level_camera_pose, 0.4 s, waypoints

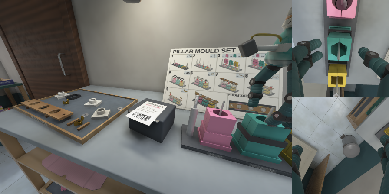R 400 -95 -138, 0 100 0, -42 0 91, 126, tips 0 -75 146, 12 74 147, -12 74 147. L 254 101 182, -1 100 1, 33 0 95, 62, tips 0 40 146, 12 -39 147, -12 -39 147. Base. Head 40 22. Camera 221, 0 37 93, 100 0 0
R600476215500600500458500591126t500500500i500500500m500500500 L564525295499600501533500595062t500500500i500500500m500500500 B500500500 E500500

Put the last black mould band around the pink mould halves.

R600476216 L545514305499600500534501594062m500501500
